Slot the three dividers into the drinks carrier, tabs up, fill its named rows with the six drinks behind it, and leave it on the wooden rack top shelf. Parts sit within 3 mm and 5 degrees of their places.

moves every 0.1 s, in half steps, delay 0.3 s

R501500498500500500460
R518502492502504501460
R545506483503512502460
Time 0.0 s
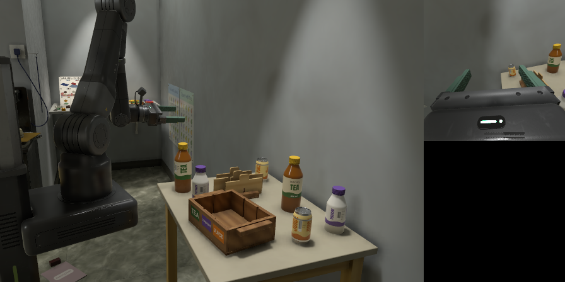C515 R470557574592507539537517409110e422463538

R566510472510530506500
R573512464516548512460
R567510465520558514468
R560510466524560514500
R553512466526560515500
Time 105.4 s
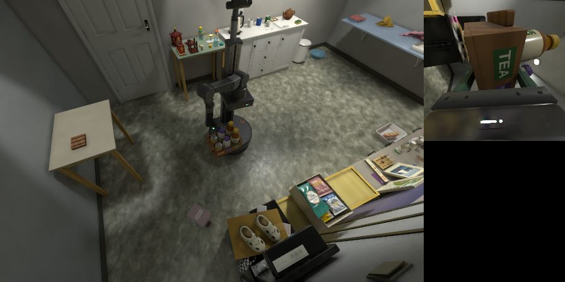C555 R522771449525469408493405530088e486697496

B520555498
B521558498
B522561497
B523562497
B523564498
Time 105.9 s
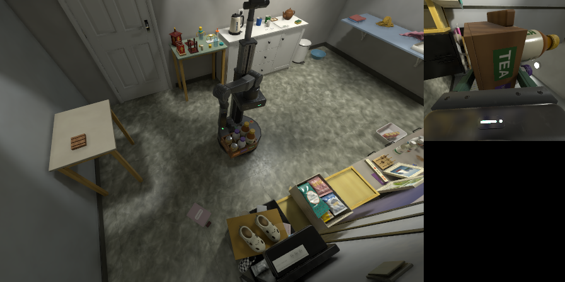C555 R551771447524469408493405530088e514697494

B524566498
B524567497
B525568497
B525569497
B526570497
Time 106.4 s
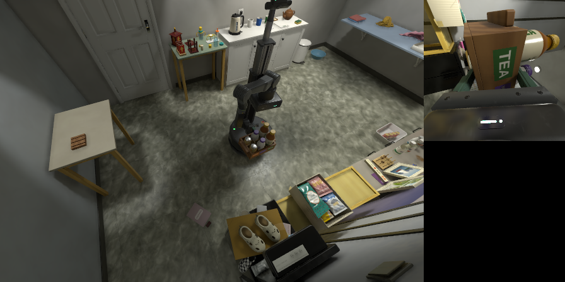C555 R587771445524469408494405530088e550697492

B526570498
B525570498
B525570497
B525569497
B525568497
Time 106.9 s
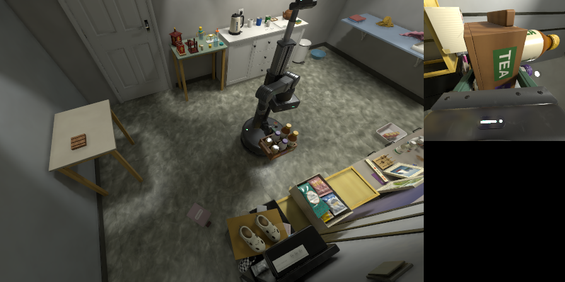C555 R627771442523469408494405530088e590697490

B525567497
B524566497
B523565498
B523563498
B523561498
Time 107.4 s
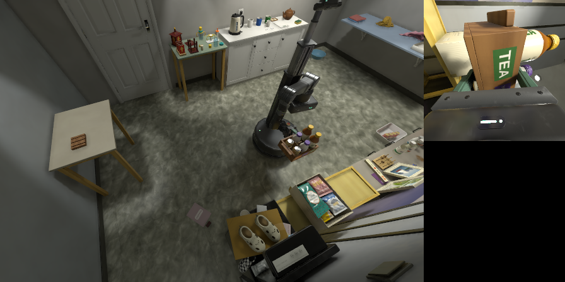C555 R665771439522469407494405530088e629697487

B521558498
B520555498
B519553497
B518550497
B517547498
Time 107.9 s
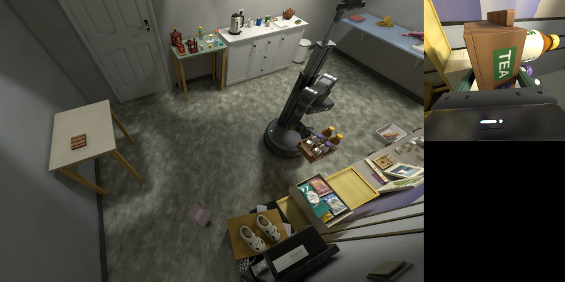C555 R699771435521469407494405530088e664697483

B516543499
B515540499
B513536499
B512533498
B510529498
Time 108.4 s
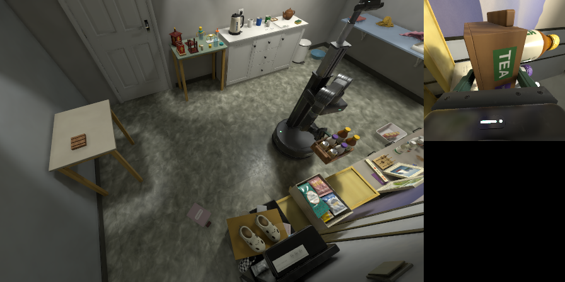C555 R726771432520469407495405530088e692697481

B509524499
B507520500
B506516500
B504512499
B503507499
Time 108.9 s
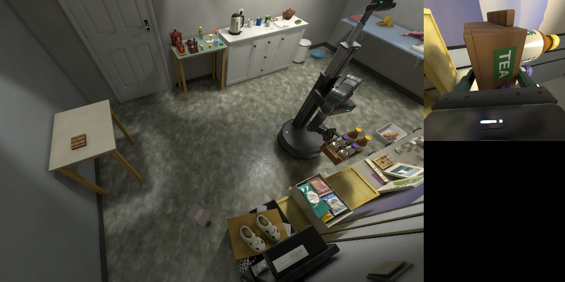C555 R742771431520469407495405530088e710697479

hold
hold
hold
hold
hold
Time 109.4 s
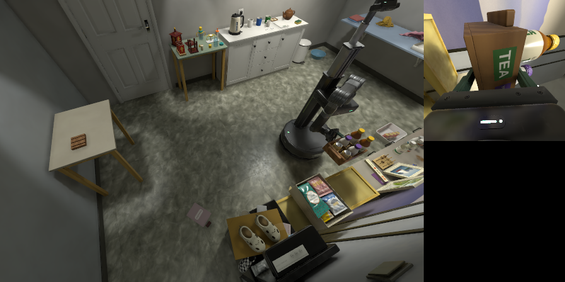C555 R747771430520469407495405530088e716697479

R500502484
R499514467488500498500
R497524451
R496528443488502496500
R493534434
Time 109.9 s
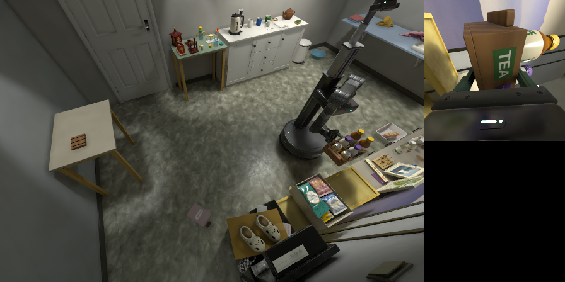C555 R746773428520469407495405531088e716698478

R494540430
R494540430488500498500
R493538432490502499500
R496532443490502499500
R498528457490500501500
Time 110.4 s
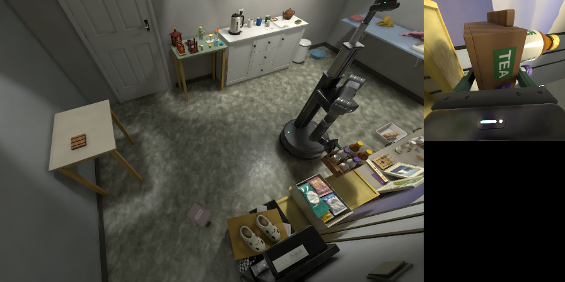C555 R745786410518470406494405529088e722709469

R502526470492500501500
R503526478494502501500
R505526482496502501500
R504522486495500503500
R503510492493500503500
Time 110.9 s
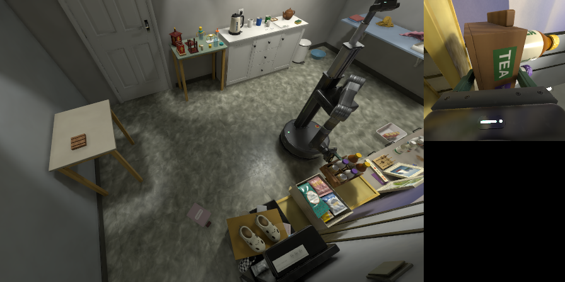C555 R744800397518475405495403524088e727720464

R503500496490500501500
R500492498490500499500
R500490500490500499500
R500490500490500501500
R500494500490500499500
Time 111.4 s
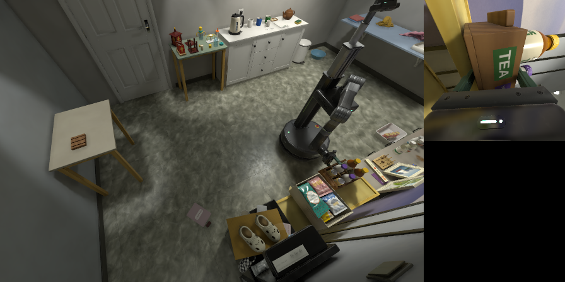C555 R745807395519483403498401517088e728724463

R502496500494500501500
R502498500
hold
R502498500496502501500
hold
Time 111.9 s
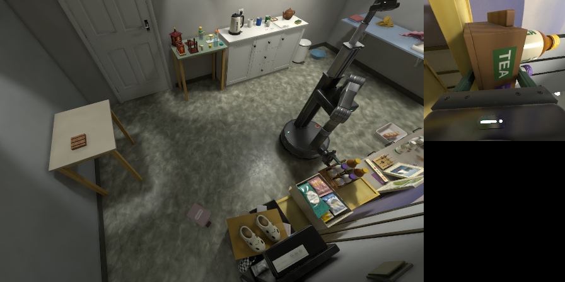C555 R745808395519484403499401516088e728724463

hold
R502490500488500498500
hold
hold
R502490500490500499500
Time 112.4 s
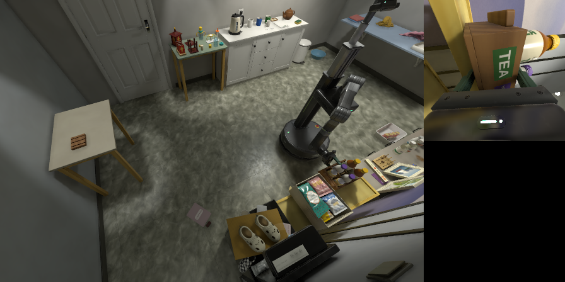C555 R745808395519483403499401517088e728724463

R502490502486500498500
hold
R502488500
hold
R502496502502500502516
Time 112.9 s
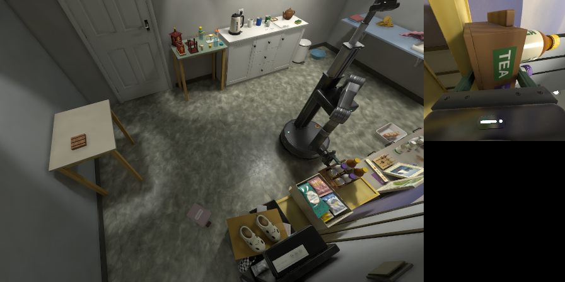C555 R745808395519481404498402519088e728726463

hold
R502496502496500499500
hold
R501504508500500500500
R496510530508502503500
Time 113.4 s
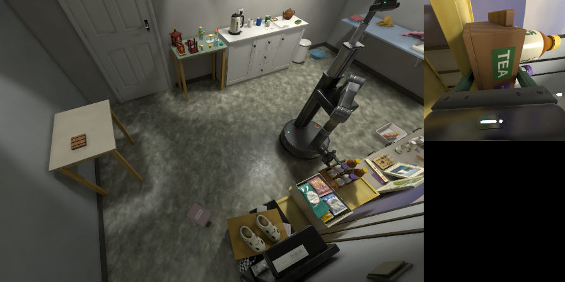C555 R745808395519485403499401515101e728723463

R492510555
R493504576504500501500
R500496585506496501500
R522478586514488502500
R546468575525482506500
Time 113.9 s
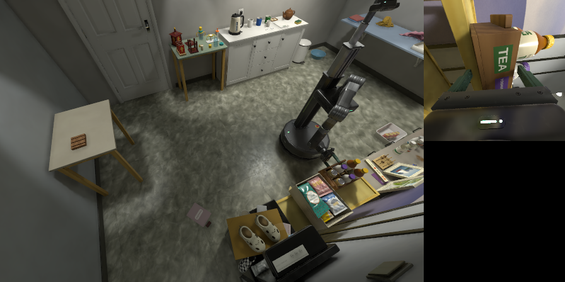C555 R744810403519488403500401513104e725723465

R571462540531480508500
R584466506529480506460
R575474482520484505460
R552484475510492503460
R527492484
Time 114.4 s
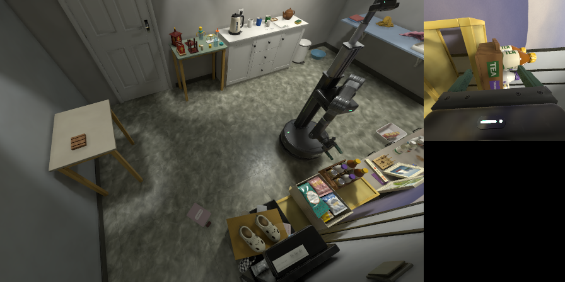C555 R754803420531508405504400493104e720708471

R508496497500500500460
R500496502500500500468
hold
hold
hold
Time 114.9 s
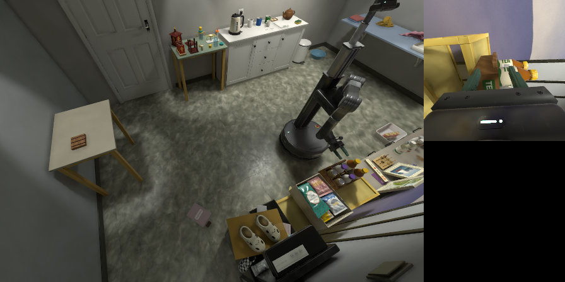C555 R763801416535515408506401487056e729699466

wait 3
R499498504
hold
hold
R504498499
R511500479
R518502460
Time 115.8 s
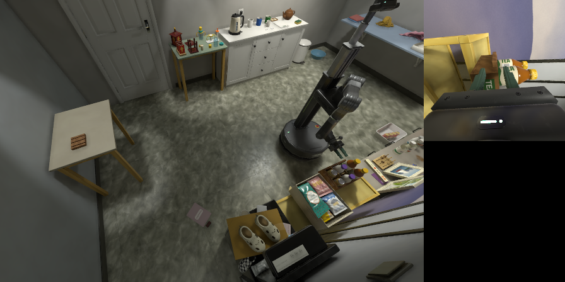C555 R763800416536515408506401486040e729698466

R520504456
R516504460
R515502466
R512502471
R508500485
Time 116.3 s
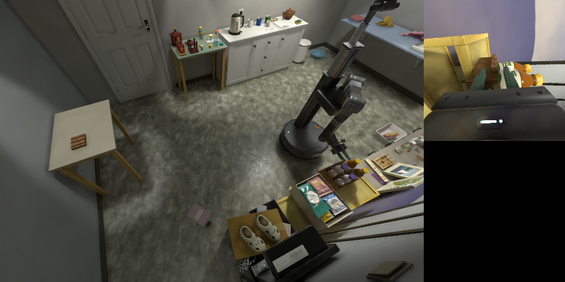C555 R767801408536515408506401486040e734699462

R503498496498500500500
R502498502
R502498502500500500460
hold
hold
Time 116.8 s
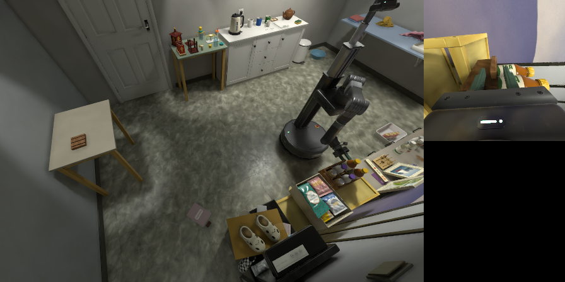C555 R768802402536514408506401487040e738700459

hold
hold
hold
R503494496
R506494487
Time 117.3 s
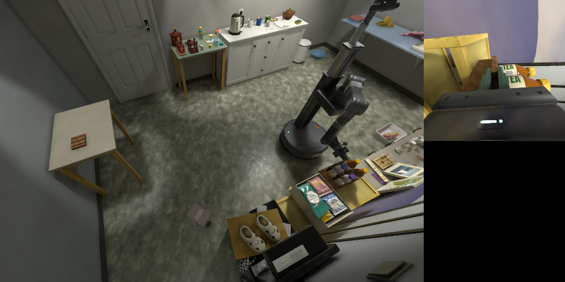C555 R769802402536515408506401487015e738700459

R509494477498496502500
R512494471
R513492465500494502500
R514492458500494502500
R519492452497492504500
R523492449497490504500
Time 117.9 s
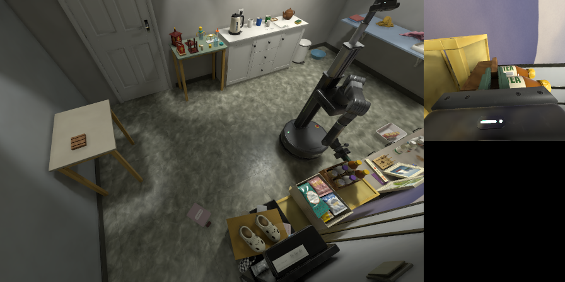C555 R770803399537514408505401487015e741700458

R523492449497490504500
R523492449497488506500
R521492454
R515494466495492503500
R511498479493494503500
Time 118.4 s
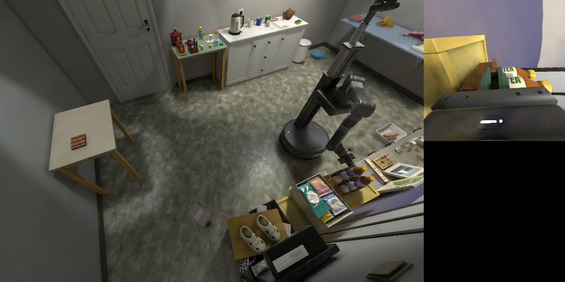C555 R775802386540515409505401486015e748701454

R505500491492496501500
R504502501492496499500
R502502502492496499500
R502502502494496499500
R502504502494496499500
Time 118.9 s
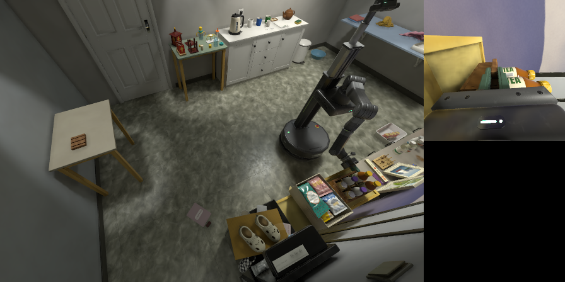C555 R778803378543512410505401490015e751704452

R502504502494496499500
R502506502496496499500
R502506502498496500500
R502508500
R502508500
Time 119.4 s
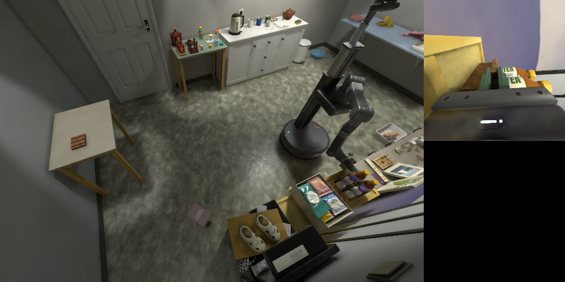C555 R778806379543504410502400496015e750711451

hold
hold
R500500500500500500500
hold
hold
hold
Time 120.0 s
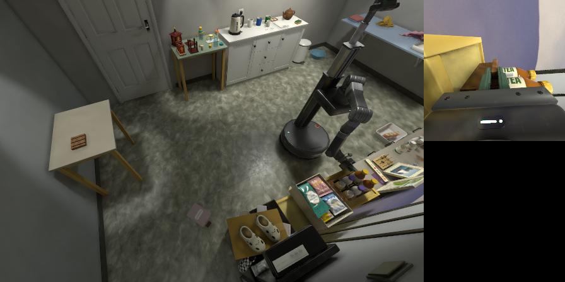C555 R778806379543503410501400498015e750713451

R502498502
hold
hold
hold
R500498502500500500525
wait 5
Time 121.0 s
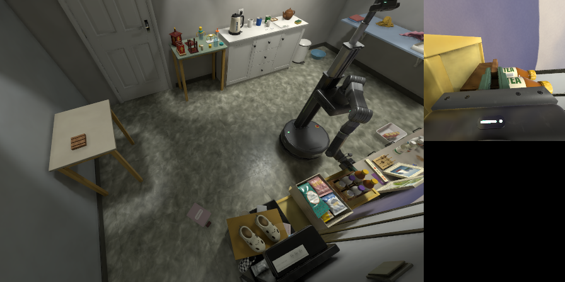C555 R778806379543502410501400498023e750713451

R499500506
R490502525502496502500
R478504543
R470500558
R466494568
R461486575
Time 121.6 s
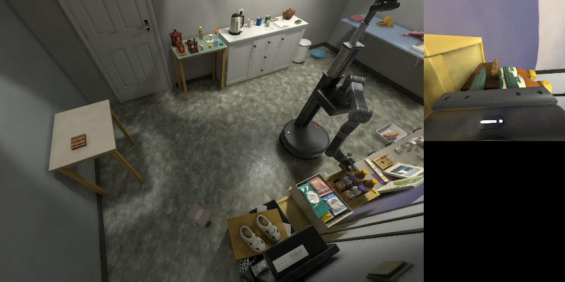C555 R777807381544503410501400497040e748712452

R459482577
R457478577
R459480573
R467482560
R478486543
